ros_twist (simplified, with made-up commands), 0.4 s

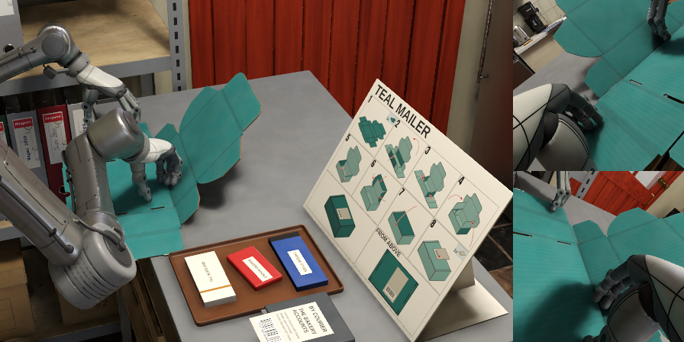R 535 -20 885, 8 1 -100, 87 49 7, 45, tips 14 20 134, 25 81 135, 7 81 135, -11 80 131. L 569 265 879, -4 -12 -99, -81 58 -4, 79, tips 11 -3 133, 25 -98 135, 6 -97 135, -11 -99 131. Base. Camera -71 -1319 1864, 46 70 -55, 83 -55 0

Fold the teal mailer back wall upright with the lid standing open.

right_twist: {linear: {x: 0.034, y: 0.001, z: -0.001}, angular: {x: 0.00, y: 0.00, z: 0.10}}
right_gripper: {position: 0.045}
right_thumb: {thumb_x: 0.000, thumb_y: 0.000, thumb_z: 0.000}
right_index: {index_x: 0.000, index_y: 0.000, index_z: 0.000}
right_middle: {middle_x: 0.000, middle_y: 0.000, middle_z: 0.000}
right_ring: {ring_x: -0.002, ring_y: 0.007, ring_z: 0.001}
left_twist: {linear: {x: 0.000, y: 0.000, z: 0.000}, angular: {x: 0.00, y: 0.00, z: 0.00}}
left_gripper: {position: 0.077}
left_thumb: {thumb_x: 0.000, thumb_y: 0.000, thumb_z: 0.000}
left_index: {index_x: 0.000, index_y: 0.000, index_z: 0.000}
left_middle: {middle_x: 0.000, middle_y: 0.000, middle_z: 0.000}
left_ring: {ring_x: 0.000, ring_y: 0.000, ring_z: 0.000}
cmd_vel: {linear: {x: 0.000, y: 0.000}, angular: {z: 0.000}}
